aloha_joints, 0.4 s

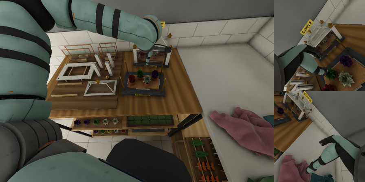R joints -42 113 76 121 120 -78 58, 427 -300 287, 0 0 -100, 98 20 0, 81, tips 13 -10 103, 18 89 104, 3 90 105. L joints 116 57 -98 111 95 -90 124, 546 129 174, 1 5 -100, -97 -24 -2, 40, tips 12 -12 104, 20 -64 106, 5 -64 106. Torso joints 203. Base. Head 20 47. Camera 156 26 491, 50 24 -83, 34 -94 -6
[2.027, 0.995, -1.703, 1.936, 1.656, -1.579, 2.156, 0.49, 0.012, -0.012, 0.104, 0.020, -0.064, 0.106, 0.005, -0.064, 0.106, -0.737, 1.966, 1.333, 2.115, 2.093, -1.369, 1.018, 1.00, 0.013, -0.010, 0.103, 0.018, 0.089, 0.104, 0.003, 0.090, 0.105, 0.203, 0.000, 0.000, 0.000, 0.351, 0.819]

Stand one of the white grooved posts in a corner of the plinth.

[1.953, 1.236, -1.612, 2.031, 1.574, -1.399, 1.662, 0.38, 0.013, -0.017, 0.104, 0.020, -0.061, 0.105, 0.005, -0.062, 0.105, -0.737, 1.966, 1.333, 2.115, 2.093, -1.370, 1.019, 1.00, 0.013, -0.010, 0.103, 0.018, 0.089, 0.104, 0.003, 0.090, 0.105, 0.203, 0.000, 0.000, 0.000, 0.348, 0.820]
